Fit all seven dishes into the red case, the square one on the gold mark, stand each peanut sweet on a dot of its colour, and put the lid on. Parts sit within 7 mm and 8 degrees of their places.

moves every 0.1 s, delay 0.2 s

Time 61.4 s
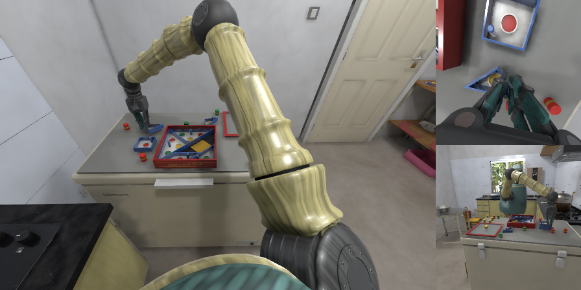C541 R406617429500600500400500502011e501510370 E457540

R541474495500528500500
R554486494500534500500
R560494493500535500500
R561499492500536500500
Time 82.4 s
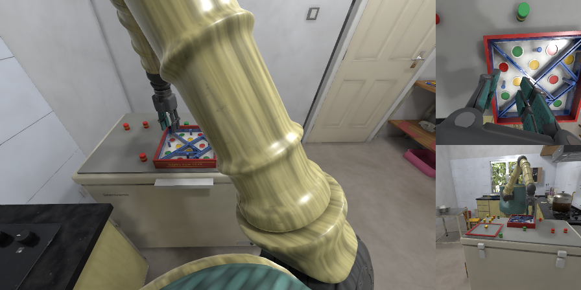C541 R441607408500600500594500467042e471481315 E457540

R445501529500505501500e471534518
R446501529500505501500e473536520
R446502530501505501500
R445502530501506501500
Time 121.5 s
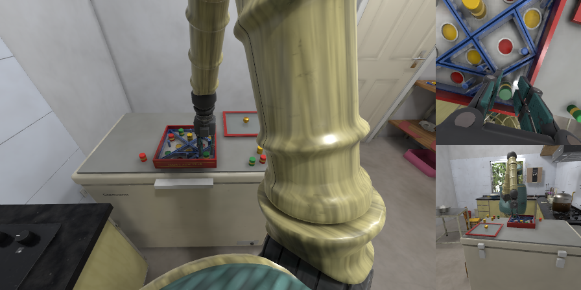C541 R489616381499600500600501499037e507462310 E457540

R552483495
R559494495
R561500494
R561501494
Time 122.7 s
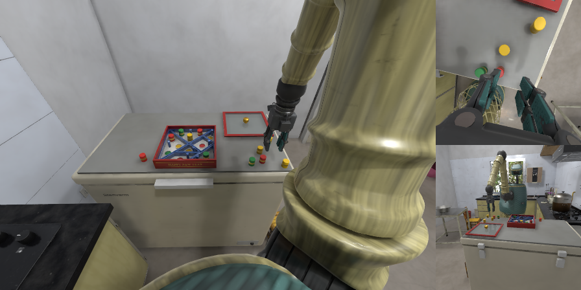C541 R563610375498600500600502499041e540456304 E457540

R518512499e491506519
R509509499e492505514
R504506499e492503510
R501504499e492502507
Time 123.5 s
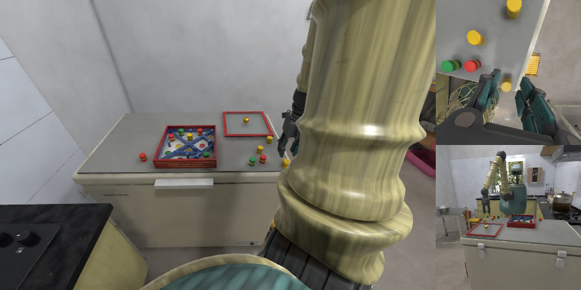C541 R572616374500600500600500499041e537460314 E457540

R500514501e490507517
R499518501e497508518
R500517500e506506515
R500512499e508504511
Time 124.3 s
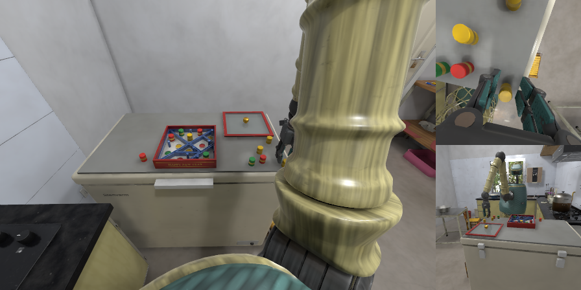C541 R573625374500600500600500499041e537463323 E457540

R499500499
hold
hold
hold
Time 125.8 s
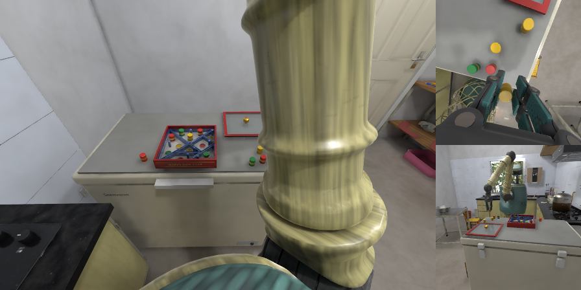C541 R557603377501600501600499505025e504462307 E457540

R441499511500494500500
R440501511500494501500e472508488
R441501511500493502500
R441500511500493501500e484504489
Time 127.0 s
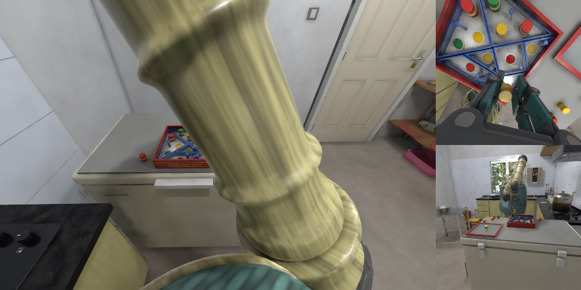C541 R483602390501600500594499533025e476470294 E457540

R472516505
R482514503
R491510502
R497506501
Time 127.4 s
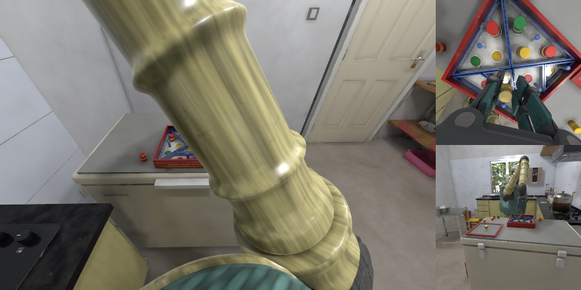C541 R467608393501600500593499537025e471474298 E457540

R499504500
R500503500
hold
hold
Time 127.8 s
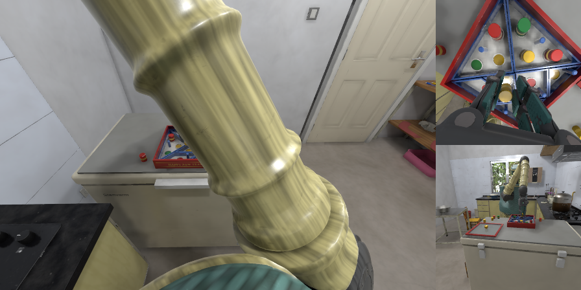C541 R465611394500600500593500537025e470476301 E457540

hold
R500504499
R500510499501500500500
R500516500
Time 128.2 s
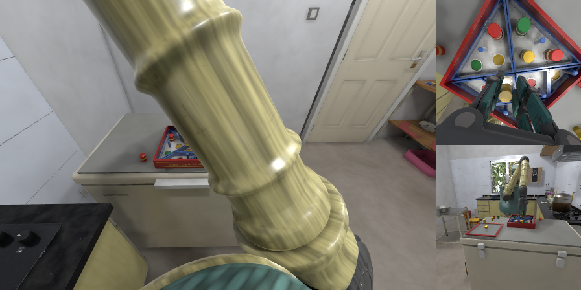C541 R466611394500600500593500537025e470476301 E457540

R500519500
R500517500
R500513500
R500508499e497504505
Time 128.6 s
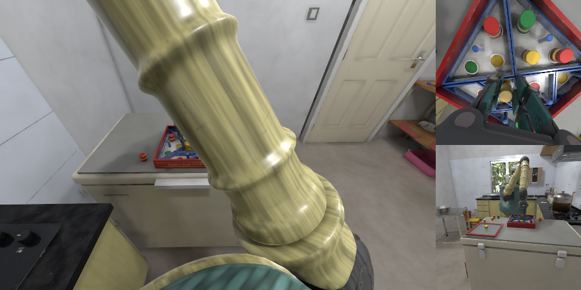C541 R466619393500600501593500537025e470478306 E457540

R500505499e497503503
R500503500e499501502
R500501500500500500506e500501501
Re500501501
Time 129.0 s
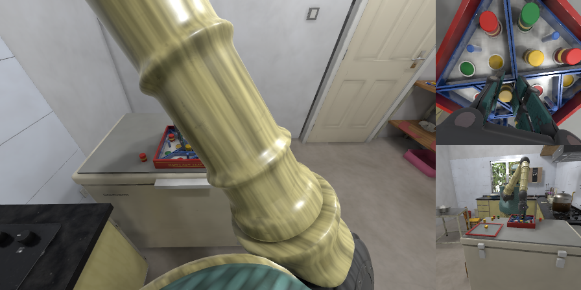C541 R466622393500600501593500537025e469479308 E457540

hold
hold
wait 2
R500489499
R497477499500499500511
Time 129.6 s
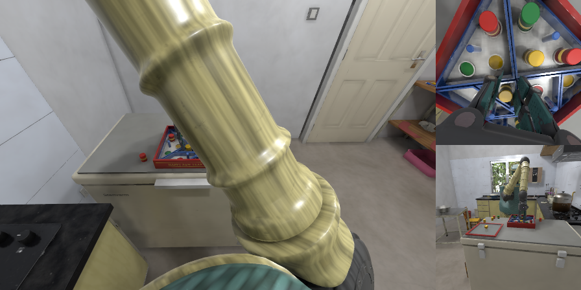C541 R466622394500600501593500537031e469479308 E457540

R483470495500497500500e511487484
R467472491500494500500e510488484
R455483490500492500500e506493490
R447496488500491500500e504498500
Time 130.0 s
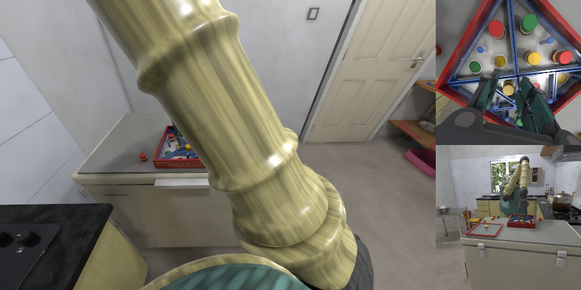C541 R460613392500600501592500540042e472474301 E457540

R445501488500491500500e499502503
R445502487499491500500e497504505
R447504487499491501500e495506508
R453506489500492501500e491508506
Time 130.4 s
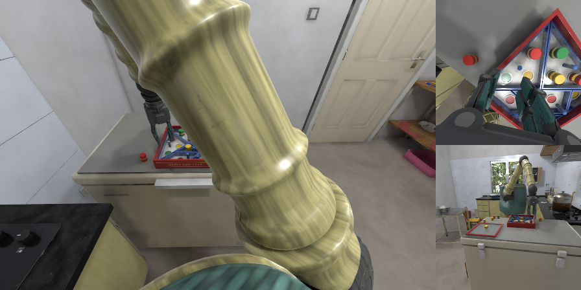C541 R437610387501600501585499552042e471475301 E457540

R464509491500495501500e493507508
R476510493e498505512
R487508497e500504510
R494507499e499503506
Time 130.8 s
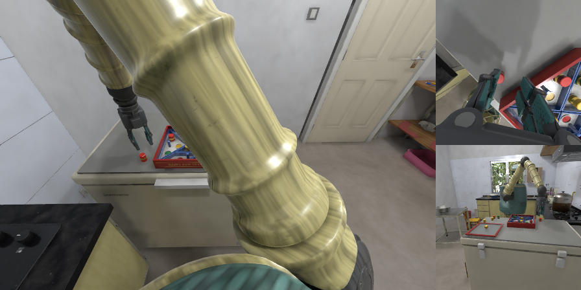C541 R420613382501600501580499560042e468478303 E457540

R497505499e499502504
R499503499
hold
hold
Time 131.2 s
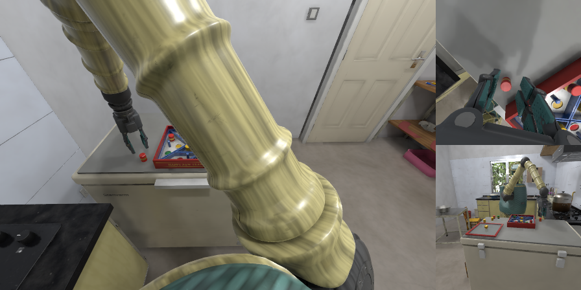C541 R416616382500600500580500560042e467479305 E457540

R500500500
hold
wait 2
R500510500
R500520500
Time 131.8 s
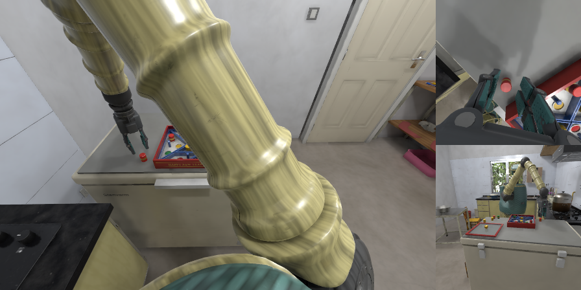C541 R416616382500600500580500560042e467479306 E457540

R499521500
R500516500
R500507500
R500502500
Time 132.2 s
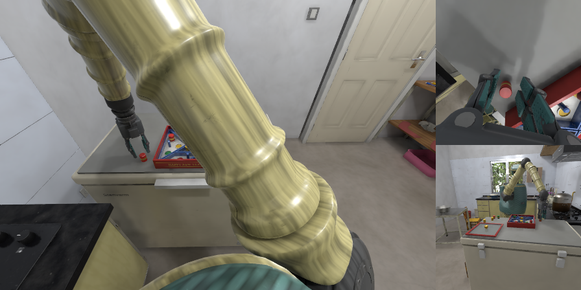C541 R416624381500600500580500560042e465483309 E457540

hold
R500500499500500499481
hold
hold
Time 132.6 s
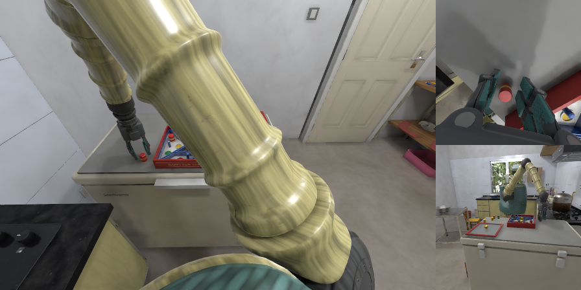C541 R416625382500600500580500560042e464483310 E457540

hold
hold
R500500500500500500497
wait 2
R500488500
R501474500
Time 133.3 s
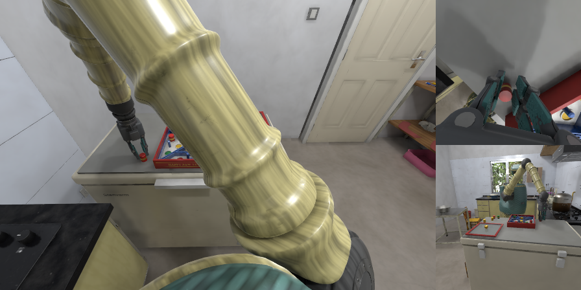C541 R416625382500600500580500560025e464483309 E457540

R506462499
R513457498
R530465498
R547478496
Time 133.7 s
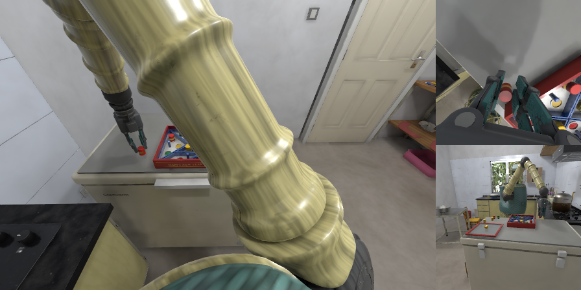C541 R418613382500600500580500560025e468479305 E457540

R556490496e534480493
R558498496e532483496
R551505496500500500500e526488501
R543510496
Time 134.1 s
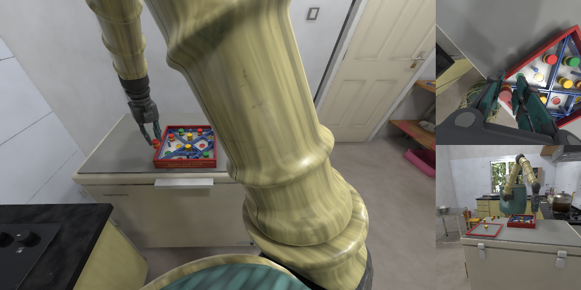C541 R441604380500600501580500560025e486467300 E457540

R531511497
R519509498
R509507499
R503506500
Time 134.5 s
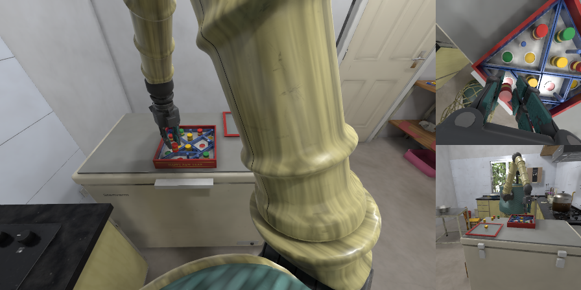C541 R456609378499600500580500560025e493464302 E457540

R501504500
R500502500
R500501499
hold
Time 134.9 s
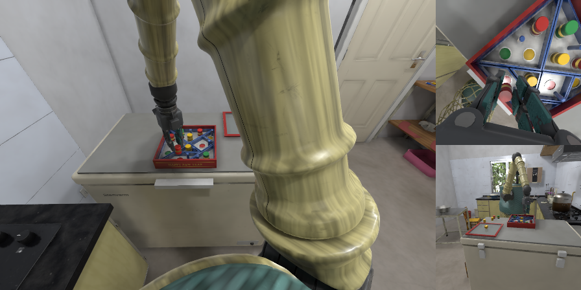C541 R457611379500600500580500560025e493465303 E457540

hold
hold
R499504500
R499510499
R499516499
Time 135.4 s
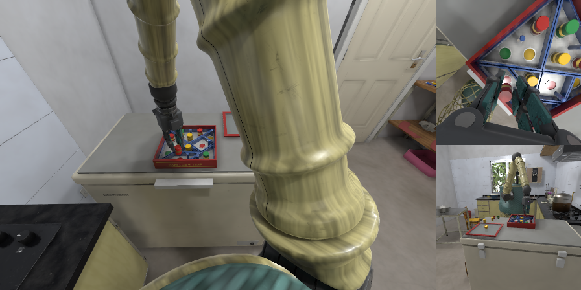C541 R457611379500600501580500560025e492465304 E457540

R500519500
R500517500
R500513500
R500509499
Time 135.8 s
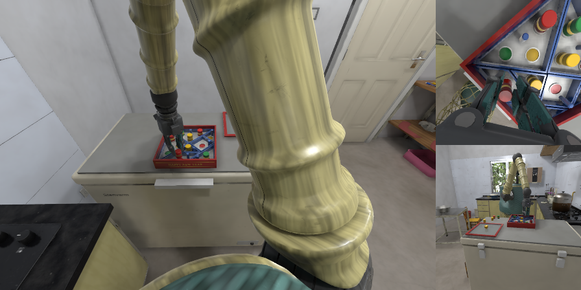C541 R457618378500600500580500560025e490468309 E457540

R500505499
R500503500
R500501500500500500507
hold
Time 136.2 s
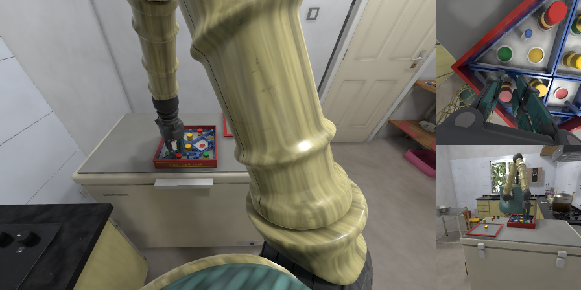C541 R457622378500600500580500560025e489469311 E457540

hold
hold
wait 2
R500488500
R503475499500499500510
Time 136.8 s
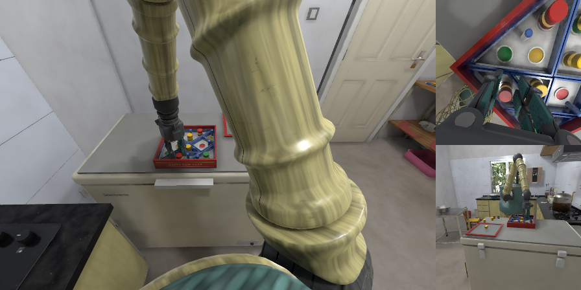C541 R457622378500600500580500560032e489469311 E457540

R518467498500494500500
R535468498500489500500
R549480499500485500500
R557493498500483500500
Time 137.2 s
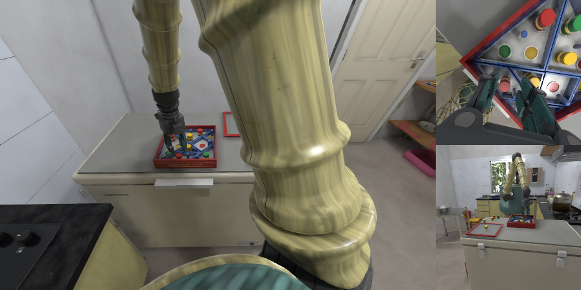C541 R460613378500600501578500563042e495465306 E457540

R559500498500483500500
R560501498500482499500e547493504
R559501498500482499500e546495501
R558500497500482499500e540496497
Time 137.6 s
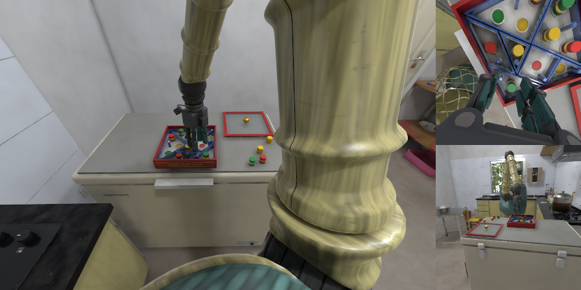C541 R484608378499600501560500580042e518459306 E457540

R557501497500482499500e514496489
R556501498500483499500e492496486
R555500498500483498500e486497488
R558500498500482498500e490498493
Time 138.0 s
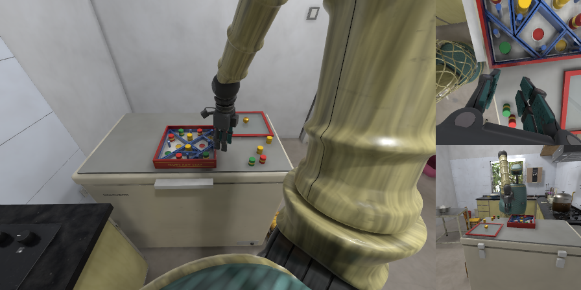C541 R509608376498600500536500593042e534457304 E457540

R558503499500483499500e498500500
R554507499500484499500e505502506
R543511498501490499500e502503511
R530513498501496499500e496504514
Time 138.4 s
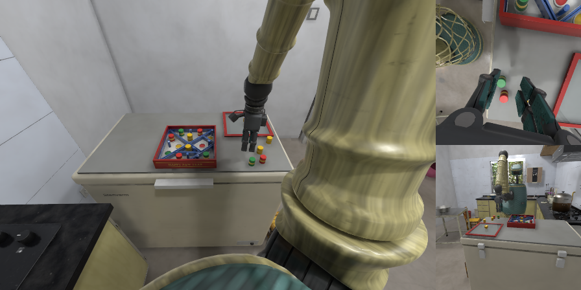C541 R534609376499600500511500599042e534456302 E457540

R517511499e491504514
R508509501e490504511
R504506501e490503508
R501504500e490502506
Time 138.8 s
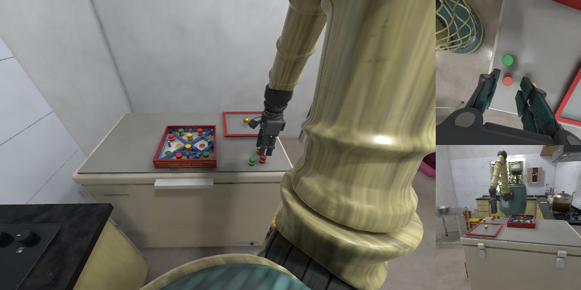C541 R549614375499600500501500600042e535457307 E457540

Re493501503
hold
hold
R500507499
